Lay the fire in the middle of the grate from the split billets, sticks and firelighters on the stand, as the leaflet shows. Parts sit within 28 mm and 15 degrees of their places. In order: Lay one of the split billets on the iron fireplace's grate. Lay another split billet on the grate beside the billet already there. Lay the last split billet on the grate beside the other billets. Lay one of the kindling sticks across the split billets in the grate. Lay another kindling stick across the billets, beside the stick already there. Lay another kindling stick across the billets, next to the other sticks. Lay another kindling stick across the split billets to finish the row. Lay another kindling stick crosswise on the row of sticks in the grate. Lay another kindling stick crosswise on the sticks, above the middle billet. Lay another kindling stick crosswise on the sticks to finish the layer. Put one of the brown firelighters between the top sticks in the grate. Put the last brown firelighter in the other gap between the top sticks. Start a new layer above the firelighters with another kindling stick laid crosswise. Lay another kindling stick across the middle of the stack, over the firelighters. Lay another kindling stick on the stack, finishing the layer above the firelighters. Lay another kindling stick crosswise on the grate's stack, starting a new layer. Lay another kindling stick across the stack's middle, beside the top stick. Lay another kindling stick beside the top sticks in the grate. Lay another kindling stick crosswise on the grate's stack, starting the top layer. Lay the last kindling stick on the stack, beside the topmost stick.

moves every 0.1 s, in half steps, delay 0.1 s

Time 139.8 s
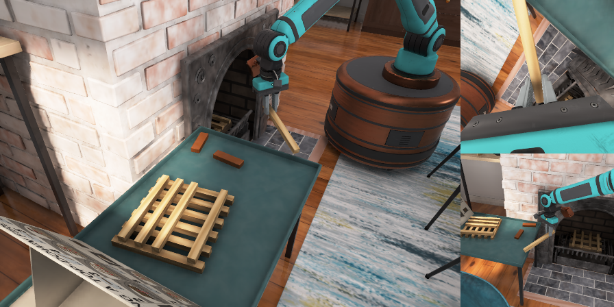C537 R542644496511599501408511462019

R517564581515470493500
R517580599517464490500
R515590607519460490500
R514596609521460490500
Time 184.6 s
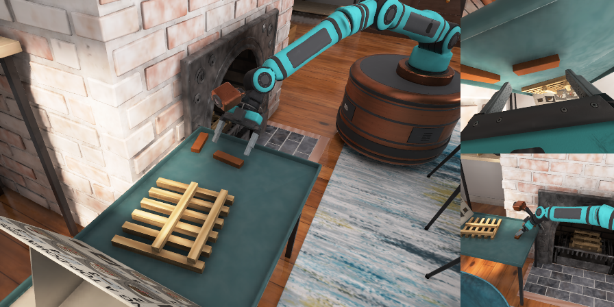C537 R506654454463571441584500446110

hold
hold
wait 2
R502502502
hold
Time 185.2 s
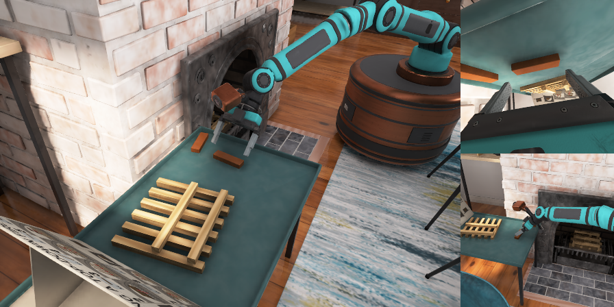C537 R506654454463571440585500447110

hold
hold
R506520501
R508540501498502502500
R508550501
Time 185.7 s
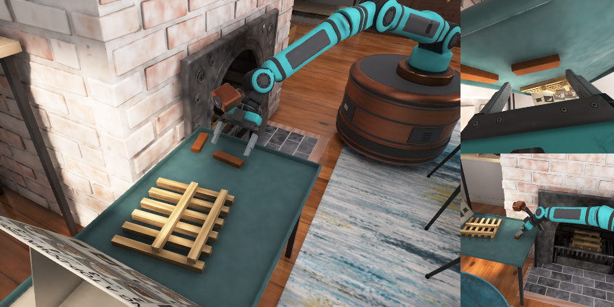C537 R506655454462571440585500447110

R504542500
R502526500500500500500
R502514500
hold
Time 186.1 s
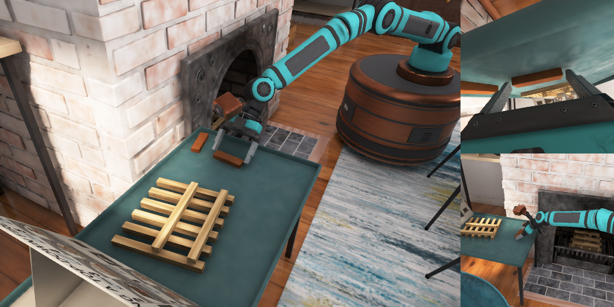C537 R506662454462570440584500446110

R502500502500500500479
hold
hold
hold
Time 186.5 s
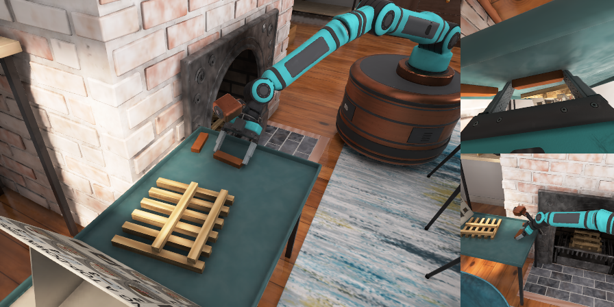C537 R506662454462571440584500446099

R502496502
R502482502
R502464504
R505446514502504498500
R511438529504508498500
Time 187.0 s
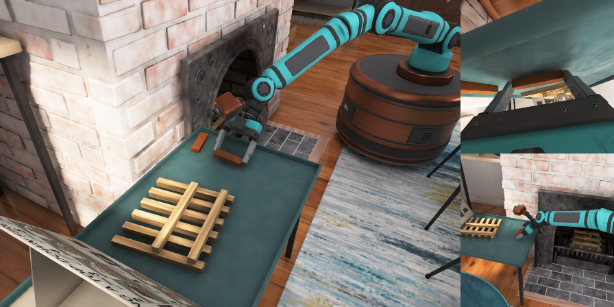C537 R506659454462571440584500446099

R517438555508514495500
R523446578511520493500
R531464604513526489500
R539482619515530489500
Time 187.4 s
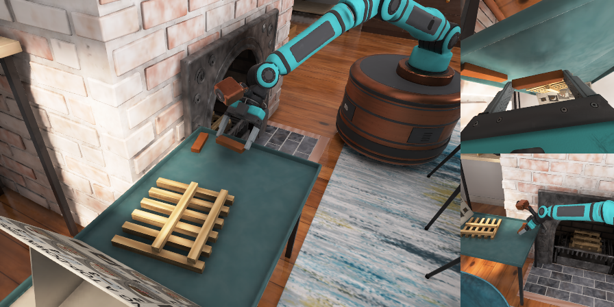C537 R509649463459574447579500439099

R541500629515530489500
R546516631515530491500
R543534629513530493500
R543548625513530493500
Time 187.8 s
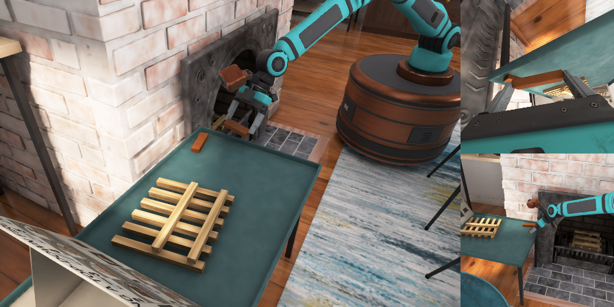C537 R515650484456580460568500426099

R541562619511528493500
R538572611511526493500
R533572598510522495500
R527566582508518497500
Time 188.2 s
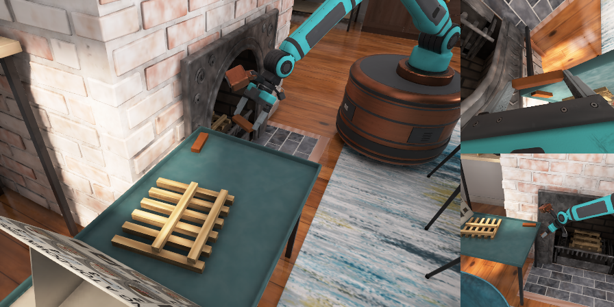C537 R521659504453584472555503417099

R519544555506512497500
hold
hold
hold
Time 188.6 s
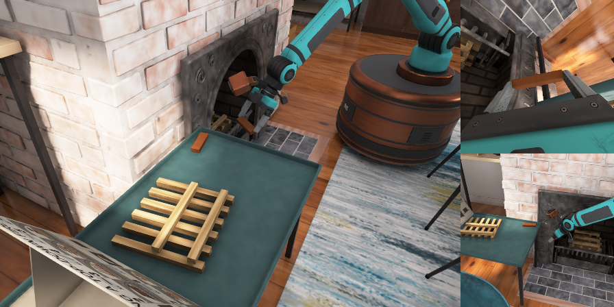C537 R524666513453585478550505413099

hold
R506522526500506500500
R511548553502512500500
R515574585504518500500
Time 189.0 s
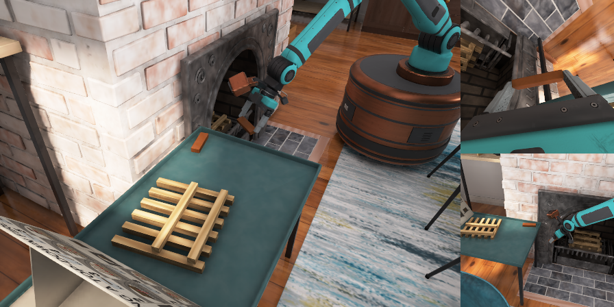C537 R525670516452586479547505412099

R517588599504520498500
R514594611504522498500
R504594618504524496500
R488586619504528498500
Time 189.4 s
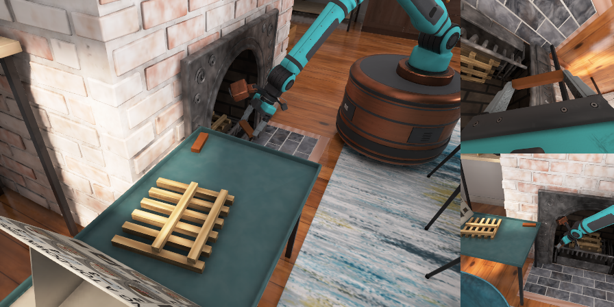C537 R526684533452586487536506407099

R471578623504530500500
R446562621504532502500
R428552619504534504500
R409538612505538508500
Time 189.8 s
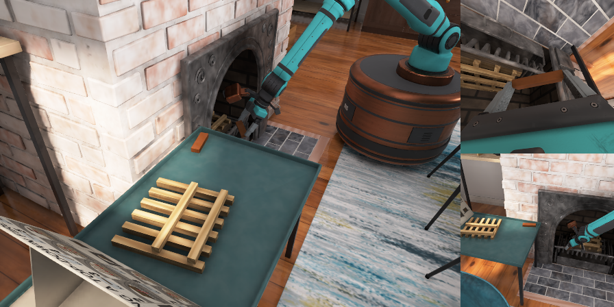C537 R519696553450587497519508402099

R399528609505538512500
R391520606505540514500
R387516604505540516500
R386514602506540518500
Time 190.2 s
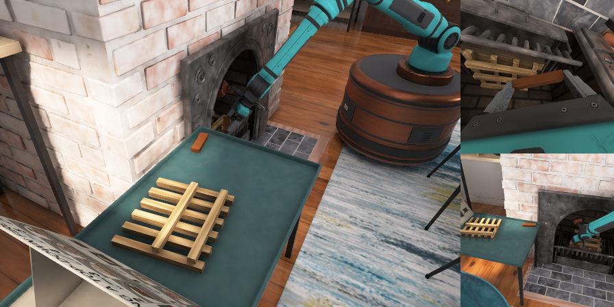C537 R501701571446584511496510401099

R384514602506538520500
R386514602506538522500
R389518604506538524500
R393524604504536526500
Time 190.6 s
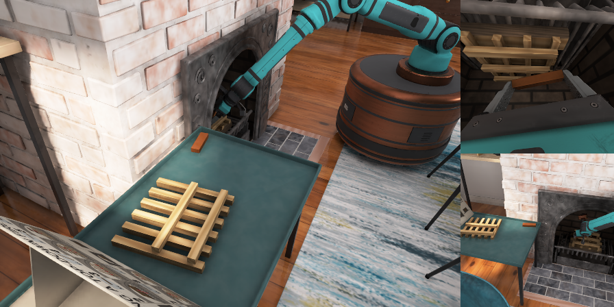C537 R482704588442577525473511404099

R399532603502534526500
R411546602498528522500
R428560593494522519500
R450570577491514513500
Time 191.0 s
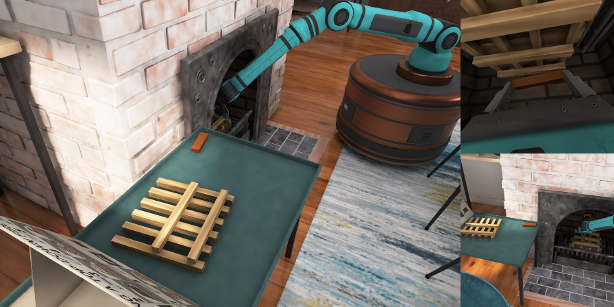C537 R466711605438570535456506411099

R471574557489506507500
R487564533
R495550516494500501511
R500528504
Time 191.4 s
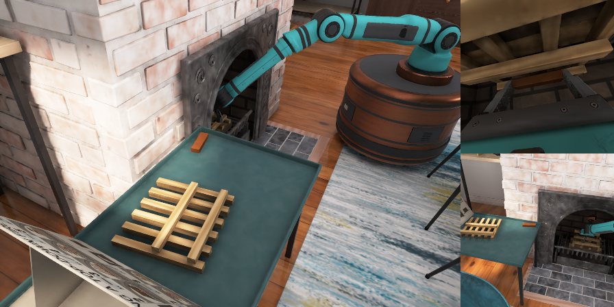C537 R462722612437570534453500412110

hold
hold
R504498500
R512486495
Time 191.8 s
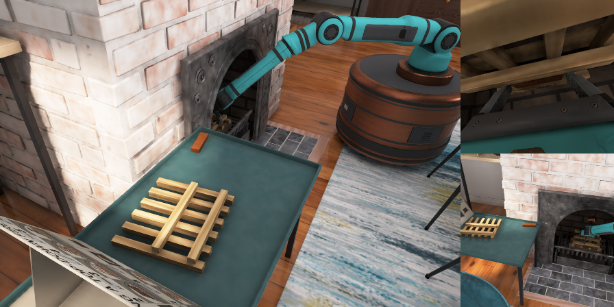C537 R463723613438571533453500412110

R523468486
R534442475502500502500
R543420464504500504500
R558412447506500501500
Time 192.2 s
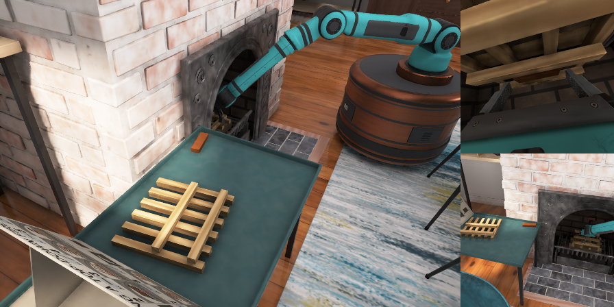C537 R467716609437570534453500412110

R570414432506498499500
R576430427506498497500
R572446429506498495500
R552468453
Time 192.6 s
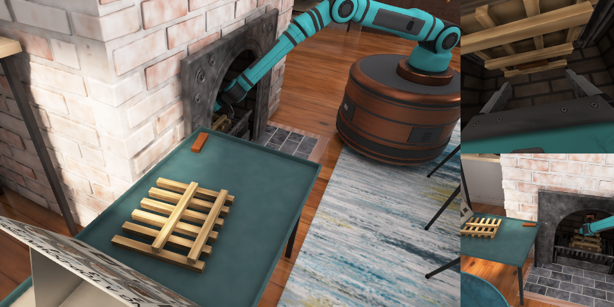C537 R479703598437569535454503411110

R528484473
R511496493500500498500
hold
hold
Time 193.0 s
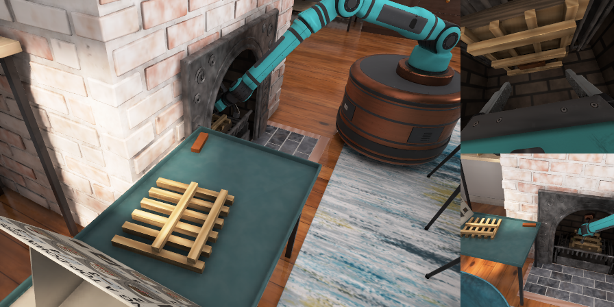C537 R482702595437569536454504411110

hold
hold
hold
R500498500
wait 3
R520496476
R542492450500500498500
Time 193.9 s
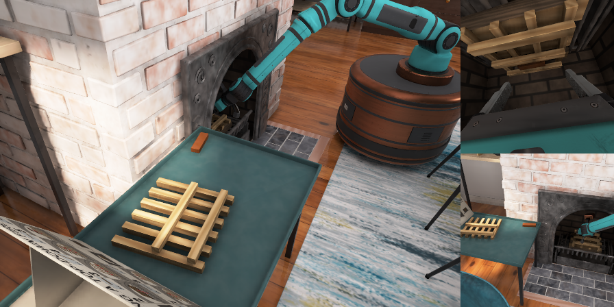C537 R483701594438570536454504411110

R565486422
R578482409
R586480402500502498500
R589478398
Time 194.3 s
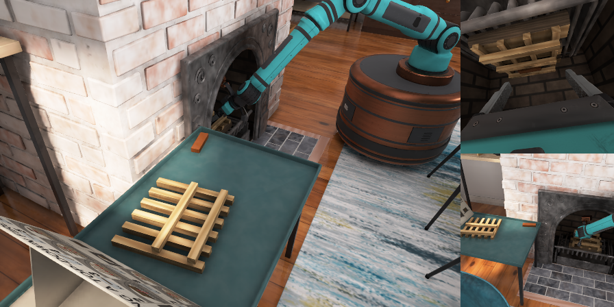C537 R494699580438570536454505411110

R589478396500500498500
R589474394
R585470392500498498500
R579464391
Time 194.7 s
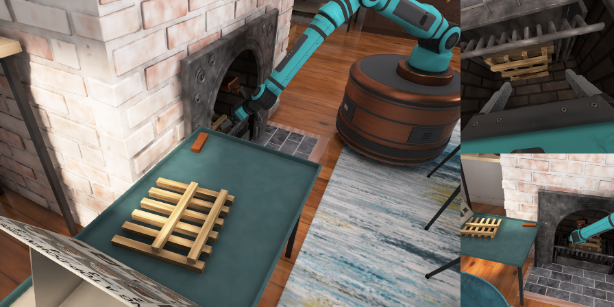C537 R509695563438570535454505411110

R571458391500496498500
R561448388498494500500
R550440387498492500500
R538430386498492500500
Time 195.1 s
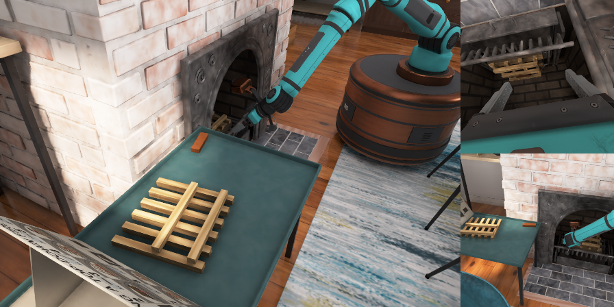C537 R520687545438571533457504410110

R530424387498492500500
R524422387498492500500
R520418388496490502500
R520418388496490502500
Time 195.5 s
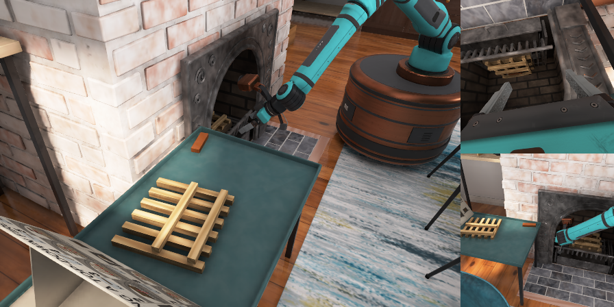C537 R524674526436571529461503408110

R518418388496488502500
R516418386498488500500
R516422384498488500500
R516426384496488500500
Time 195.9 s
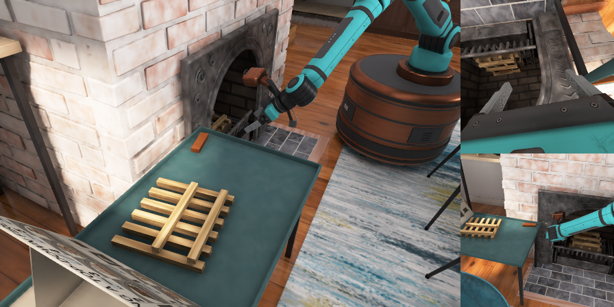C537 R527660507434571524468502405110

R515436392496488502500
R510448407496490502500
R507468437498492500500
hold
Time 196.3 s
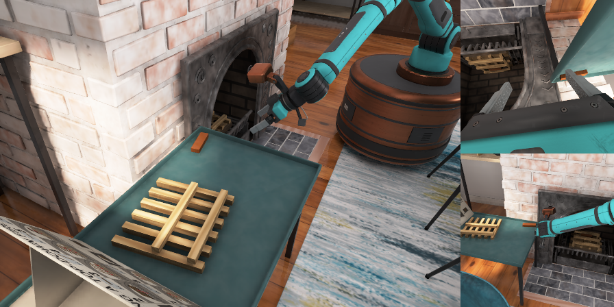C537 R529651491432571519473500404110

hold
hold
hold
hold
B497493500
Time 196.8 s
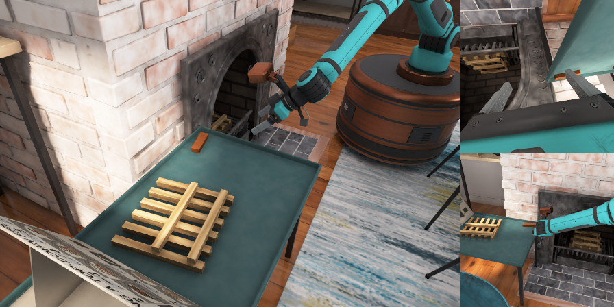C537 R529651489432571518474500403110

B492482500
B487469500
B483459499
B480452499
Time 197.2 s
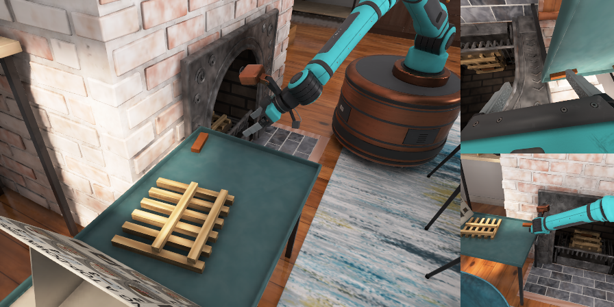C537 R516653484433572518474500403110

B479450499
B479451500
B480456499
B483463499
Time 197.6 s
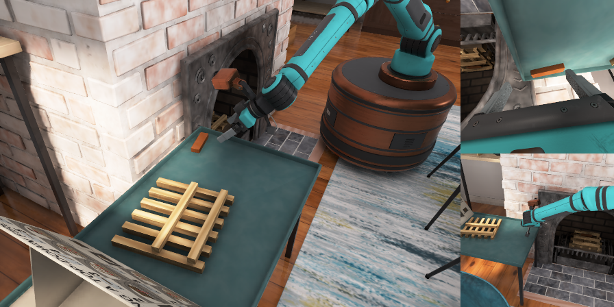C537 R498649473432571518474500403110

B487474498
B493487498
hold
hold
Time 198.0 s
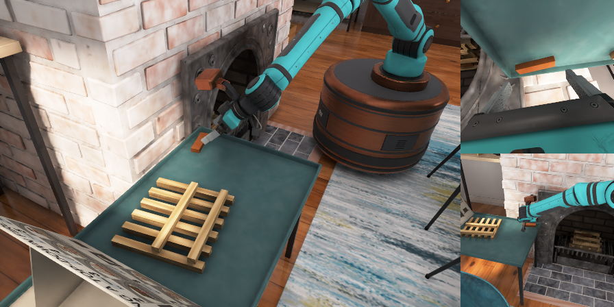C537 R489650472432571518474500404110

hold
hold
R502500500
hold
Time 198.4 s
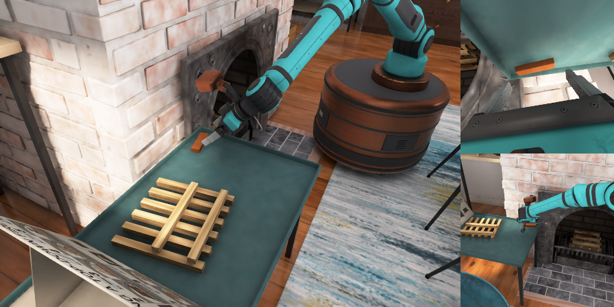C537 R490651471432571519474500404110

hold
hold
R479504510
R460510520500498502500
R456520522
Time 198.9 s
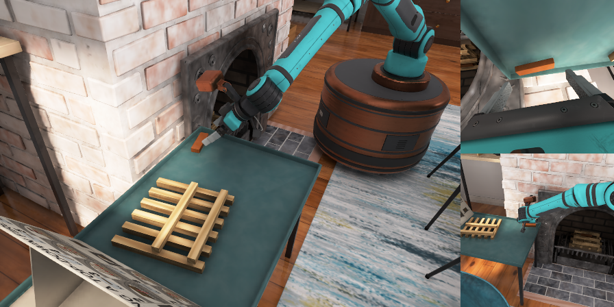C537 R488651472432571519474500404110

R467526517
R483538510
R494548505
R500546502
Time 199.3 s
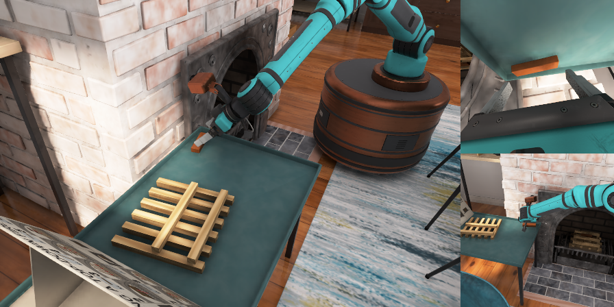C537 R483656475432571518474500403110

R502536500
R502522500
hold
hold
